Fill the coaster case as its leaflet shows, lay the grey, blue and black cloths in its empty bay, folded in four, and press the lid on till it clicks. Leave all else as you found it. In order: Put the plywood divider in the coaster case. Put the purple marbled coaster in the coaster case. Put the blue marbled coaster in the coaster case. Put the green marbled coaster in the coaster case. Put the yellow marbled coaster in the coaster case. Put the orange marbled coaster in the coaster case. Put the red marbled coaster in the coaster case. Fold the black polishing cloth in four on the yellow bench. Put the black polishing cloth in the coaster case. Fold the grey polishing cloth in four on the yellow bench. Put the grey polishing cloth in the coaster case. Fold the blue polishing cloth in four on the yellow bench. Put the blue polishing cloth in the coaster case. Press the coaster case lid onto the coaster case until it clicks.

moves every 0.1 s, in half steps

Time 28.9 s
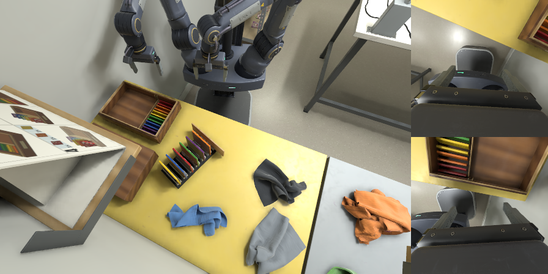C565 R430666412500600500401500516110e447585485 L500666400500600500401500516110e569583429

R501498501 L501498501
R504498496500498500500 L513498498
R505498486500496500500 L531496490
R507496471500492500500 L554494478
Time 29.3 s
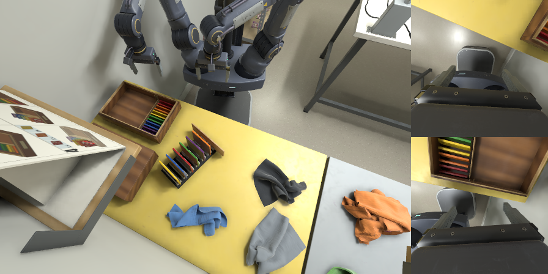C565 R430666410500600500401500514110e446585484 L504665399500600500401500516110e571583429

R508496461500488500496 L575492470
R510496455500486500500 L587492465
R510496453499486501500 L593492465
R510494453499486501500 L590492465
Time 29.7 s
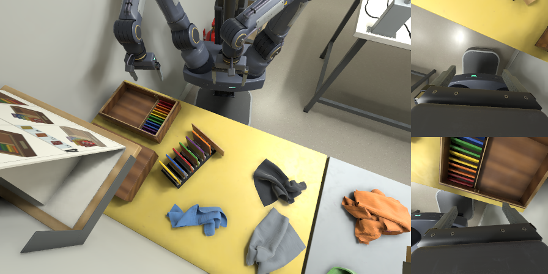C565 R432665400500600500400500504106e443585476 L522664391500600500401500516110e582583433

R509494454500486500500 L589490466
R509496454500486500500 L590490465
R510496453500486500496 L590490465
R510496453497486500500 L591490463
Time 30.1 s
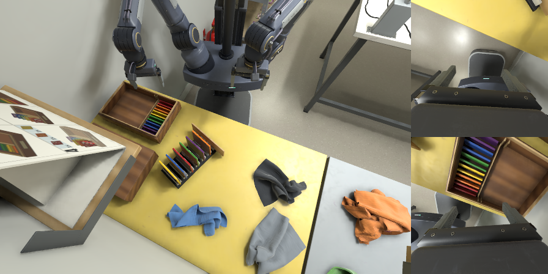C565 R434664390500600501400500494106e440585466 L540662384500600500401500516110e591584439

R509494454497488500495 L589490466
R509494454500488500500 L589490466
R509496454500486500500 L587492465
R507496458500488500500 L579492468
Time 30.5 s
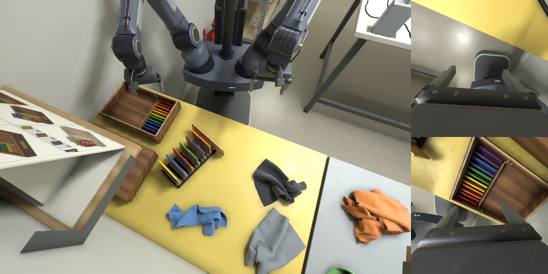C565 R436664380500600500401500485101e439587457 L558660376500600500401500516110e596584443

R507496468500490500500 L561492476
R505498483 L538496488
L515498495
R500498500
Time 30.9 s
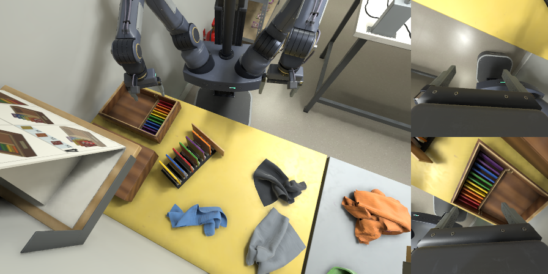C565 R436663377500600501402500482101e438588453 L565660374500600500401500516110e597585443

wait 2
L500500503
hold
R500498503
hold
R500498503
R500498503
hold
R503498500500498500494
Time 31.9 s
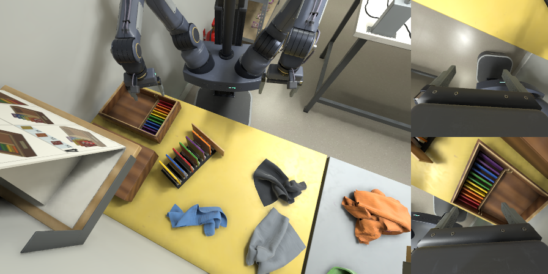C565 R436663377500600500402500482101e438588453 L565660374500600500401500516110e597585443

R515500492500494500500
R533502481499490501485
R553504470499484501500
R568504459499480499485
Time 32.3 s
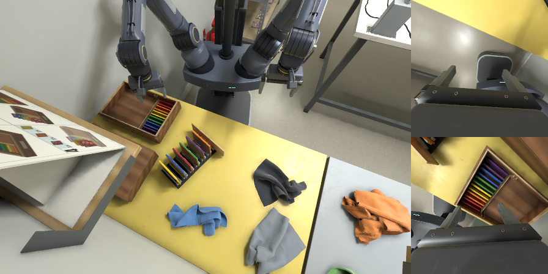C565 R442664373499600500403499475086e439588449 L565660374500600500401500516110e597585443

R572504454500480500500
R574504453500480500491
R574506456500478500500
R572506457499478499490
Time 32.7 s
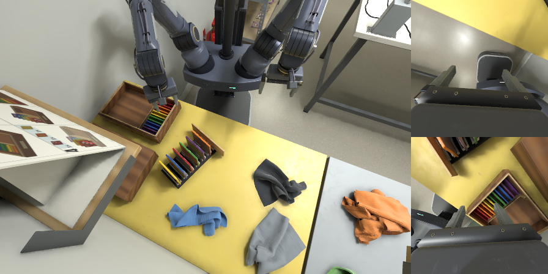C565 R455665364500600500407500463067e441591438 L565660374500600500401500516110e597585443

R572504457499478499500
R571504456499478499491
R571504456500480500500
R572506454499480501490
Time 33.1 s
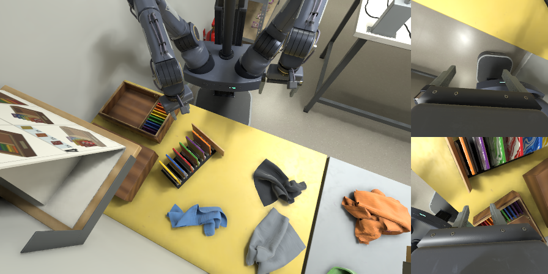C565 R472666354500600500415500447048e446594427 L565660374500600500401500516110e597585444

R572506454499478501500
R572504457499478499491
R571504456499478499500
R567504458499480499495
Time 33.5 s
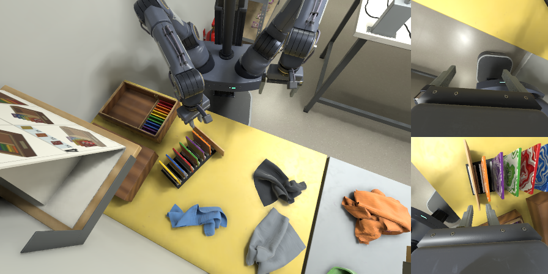C565 R487667345500600500424500435029e454600415 L565660374500600500401500516110e597585444

R557504465500484500500
R542502476500488500500
R521500489
hold
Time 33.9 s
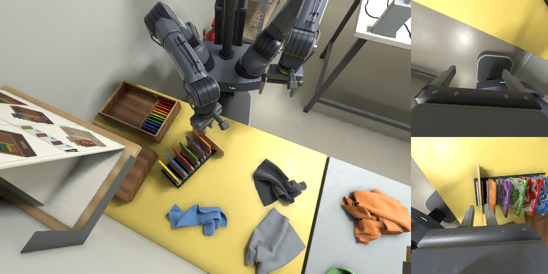C565 R496668339500600500430500428024e461604409 L565660374500600500401500516110e597585444

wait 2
R499500501
hold
R496498502
hold
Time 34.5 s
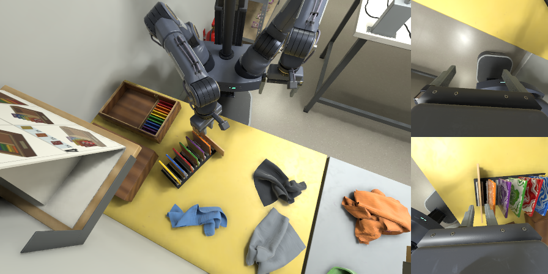C565 R496668339500600500430500428024e461604409 L565660374500600500401500516110e597585444

R499498501
hold
hold
R499504501
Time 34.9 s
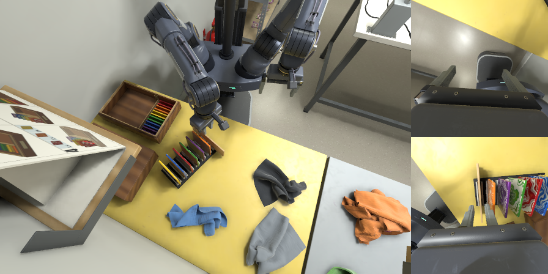C565 R496668339500600500430500428024e461604409 L565660374500600500401500516110e597585444

R500514500500500500496
R499528499500502500500
R500540497500502500495
R498546496
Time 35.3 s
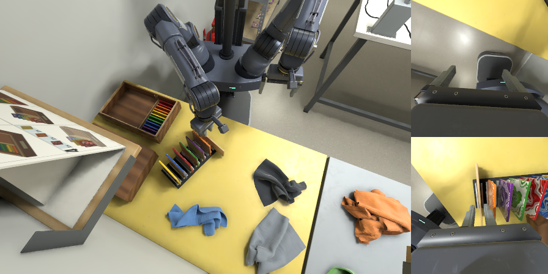C565 R496673338500600500430500429019e460606407 L565660374500600500401500516110e597585444

R500548497499502499500
R500548500
R500548503
R499540501
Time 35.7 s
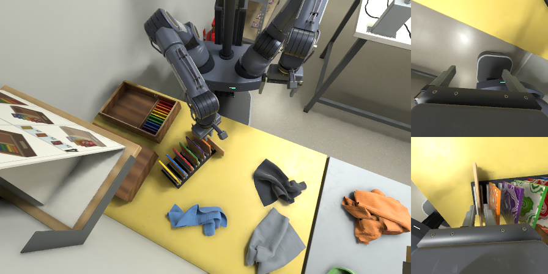C565 R496684338500600500429500429019e460608405 L565660374500600500401500516110e597585444

R499530501
R500520503
hold
hold
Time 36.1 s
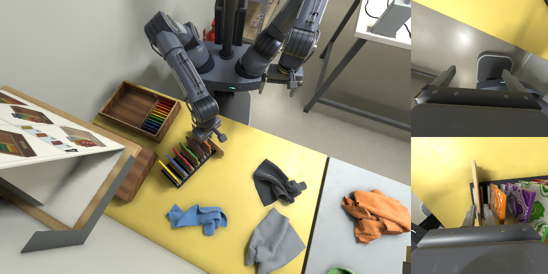C565 R496689338500600500429500429019e460609404 L565660374500600500401500516110e597585444

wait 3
R500498500
hold
R501498501
hold
hold
R499498501500500500494
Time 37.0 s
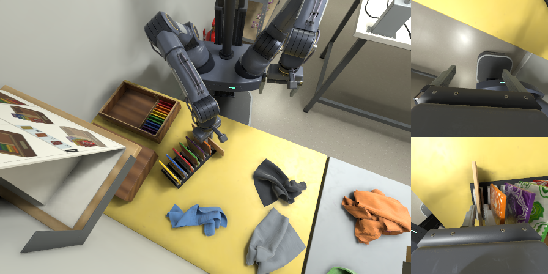C565 R496688337500600500429500429019e460609404 L565660374500600500401500516110e597585444

hold
hold
R499498501500500500495
R499498501500500500496
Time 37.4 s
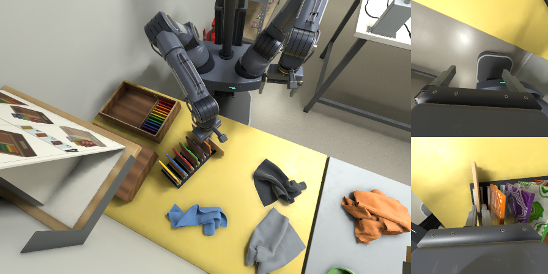C565 R496688337500600500429500429010e460609404 L565660374500600500401500516110e597585444

R500500503500500500497
R500500503
R500500503500500500497
hold
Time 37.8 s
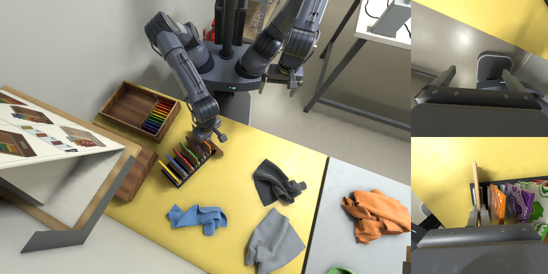C565 R496688337500600500429500429005e460609404 L565660374500600500401500516110e597585444

hold
R500500503500500500504
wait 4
R499482501
R499464501
R499438501
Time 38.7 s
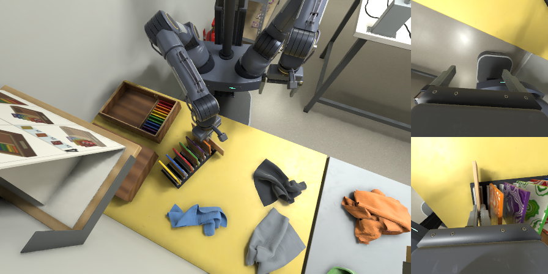C565 R496685337500600500429500429005e460608405 L565660374500600500401500516110e597585444

R498426506e497488513
R495418509
R488420513
R485426516500502500500
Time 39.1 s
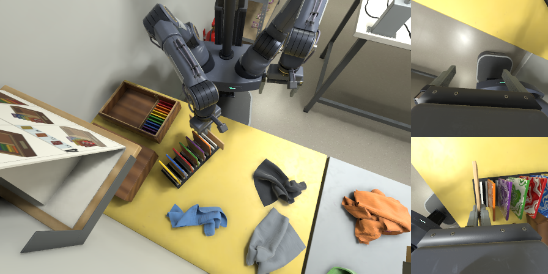C565 R495669339500600500429500429005e459605409 L565660374500600500401500516110e597585444

R477436520500508500500
R461462527500518500500
R442486532500528500500
R434498535500536500500
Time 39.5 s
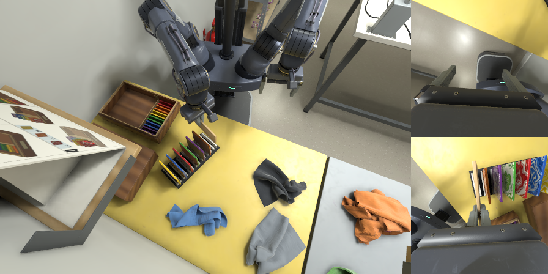C565 R487661344500600499421500438005e455600416 L565660374500600500401500516110e597585444

R433500537500536500500
R433498537500536500500
R433498537501536501500
R435498534501534501500
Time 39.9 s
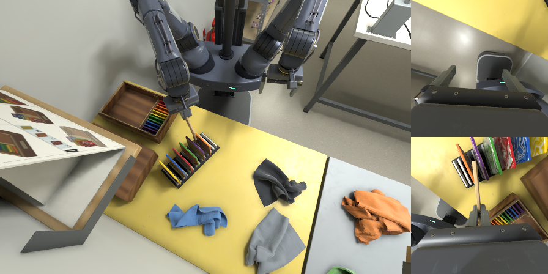C565 R475661350500600499409500458005e448595425 L565660374500600500401500516110e597585444

R437498535500534500500
R433498537500536500500
R436498537500536500500
R434498535500536500500
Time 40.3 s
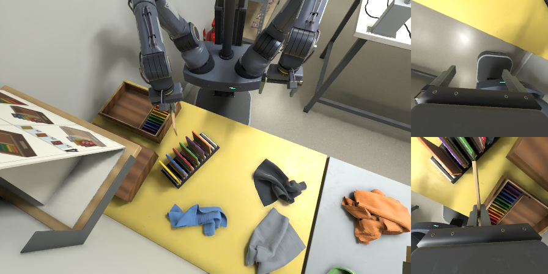C565 R460661357500600500401500485005e444592434 L565660374500600500401500516110e597585444

R434498535500534500500
R434498535500534500500
R436498537500536500500
R434500538501536501500
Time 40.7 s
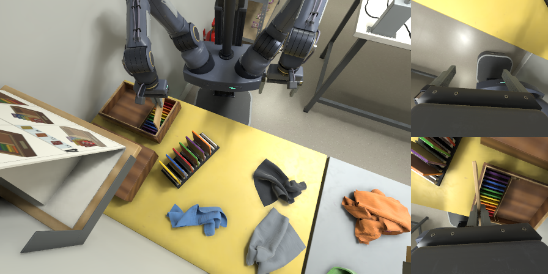C565 R447661364500600500400500510005e441590442 L565660374500600500401500516110e597585444

R434500535501536501500
R437504532500532500500
R437512532500530500500
R442530529500524500500
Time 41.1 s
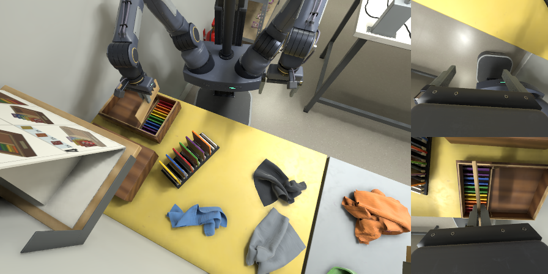C565 R435662370500600500405500531005e439589448 L565660374500600500401500516110e597585444

R446546525500518500500
R457546518500512500500
R470534513500508500500
R486516507
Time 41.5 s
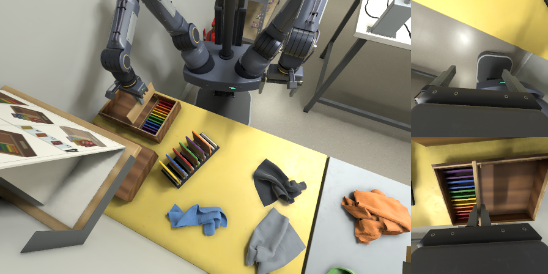C565 R424671375500600500409500542005e437589448 L565660374500600500401500516110e597585443

hold
hold
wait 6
R500502503
R500508503
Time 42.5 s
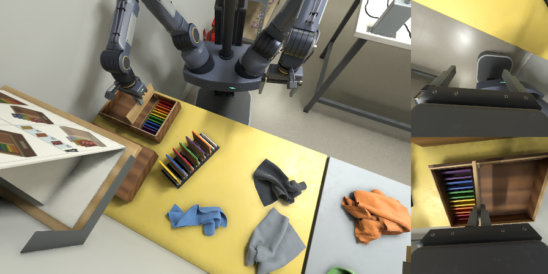C565 R424672375500600500410500543005e437589448 L565660374500600500401500516110e597585444

R499510501
R499510501
R500510503
R500510503
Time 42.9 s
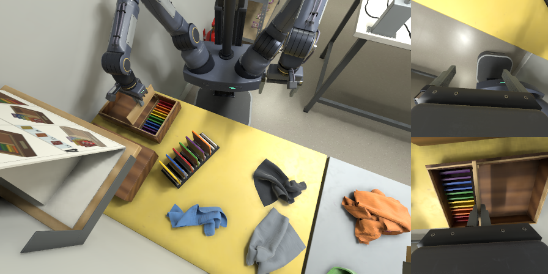C565 R423674375500600500410500543005e437590448 L565660374500600500401500516110e597585444

R501510501
R501510501
R501510501
R500510503
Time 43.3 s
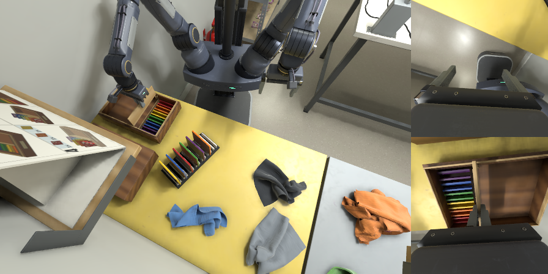C565 R423677375500600500410500543005e437590447 L565660374500600500401500516110e597585444

R500510503
R501510501
R501510501
R501510501
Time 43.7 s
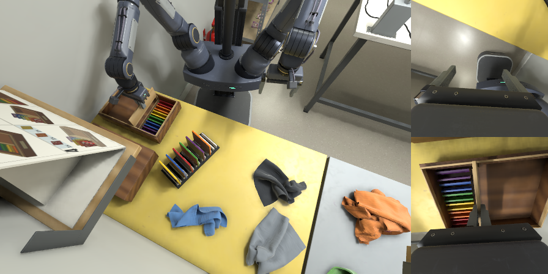C565 R424679375500600500410500543005e436590446 L565660374500600500401500516110e597585444

R499510501
R499510501
R500510503
R501508501
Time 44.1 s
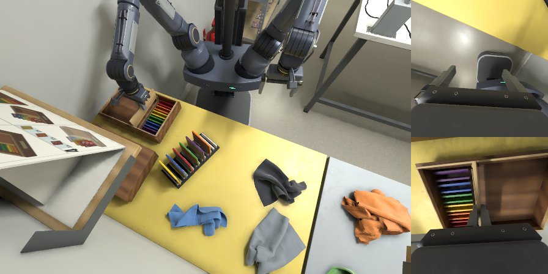C565 R423681375500600500410500543005e436591445 L565660374500600500401500516110e597585444

R501508501
R501510501
R500510503
R500510503
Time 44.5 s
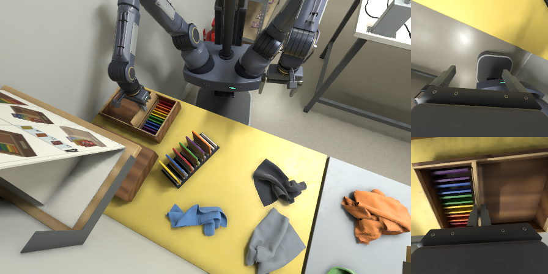C565 R423684375500600500410500543005e436591444 L565660374500600500401500516110e597585444

R500510500
R500510500
R500510500
R500510503
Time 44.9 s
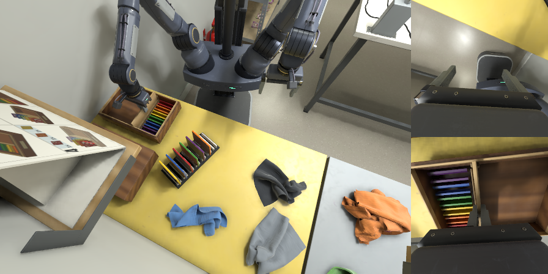C565 R423686375500600500410500543005e436591443 L565660374500600500401500516110e597585444

R500510503
R501510501
R501510501
R501508501
